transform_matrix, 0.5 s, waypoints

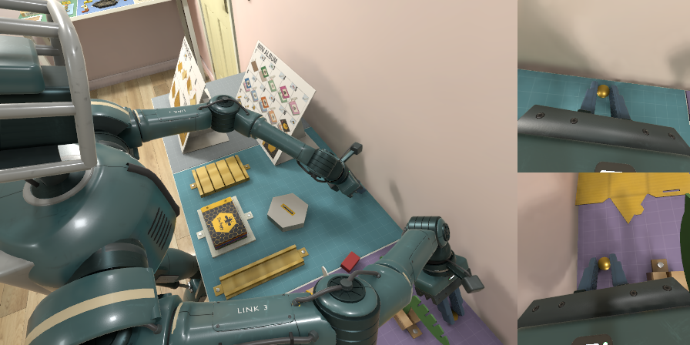R 636 -378 21, 9 -64 -77, -99 -13 -1, 22. L 669 0 20, 66 -7 -75, -10 -99 1, 22. Base. Camera 223 -384 711, 21 62 -75, 92 -40 -7
right matrix: 0.094 -0.991 0.090 0.636 -0.761 -0.130 -0.636 -0.378 0.642 -0.009 -0.766 0.021; gripper: 0.022
left matrix: 0.743 -0.101 0.662 0.669 -0.068 -0.995 -0.075 0.000 0.666 0.011 -0.746 0.020; gripper: 0.022
base: 0.000 0.000 0.000

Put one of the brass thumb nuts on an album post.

right matrix: 0.094 -0.991 0.091 0.617 -0.761 -0.130 -0.635 -0.280 0.642 -0.010 -0.767 0.159; gripper: 0.019
left matrix: 0.742 -0.101 0.663 0.610 -0.068 -0.995 -0.076 -0.004 0.667 0.012 -0.745 0.102; gripper: 0.019
